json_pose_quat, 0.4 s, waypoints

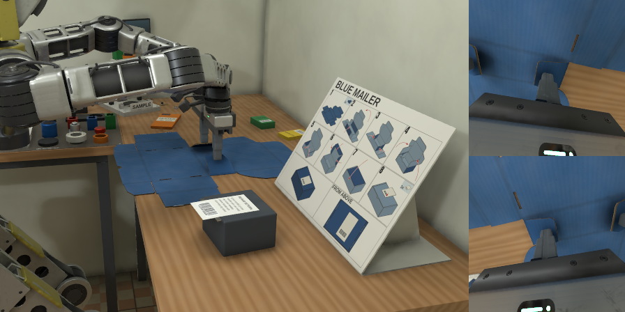R 532 -43 41, 0 0 -100, 18 98 0, 0. L 558 96 40, 0 0 -100, 18 98 0, 0. Base. Camera -49 -1215 527, 44 82 -35, 88 -47 2
{"right": {"position": [0.532, -0.043, 0.041], "rotation": [0.000, -0.090, -0.996, -0.001], "gripper": 0.000}, "left": {"position": [0.558, 0.096, 0.040], "rotation": [0.000, 0.091, 0.996, 0.001], "gripper": 0.000}, "base": [0.000, 0.000, 0.000]}

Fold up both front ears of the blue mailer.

{"right": {"position": [0.464, -0.063, 0.081], "rotation": [0.000, -0.086, -0.996, 0.002]}, "left": {"position": [0.501, 0.137, 0.090], "rotation": [0.001, 0.085, 0.996, 0.001]}}
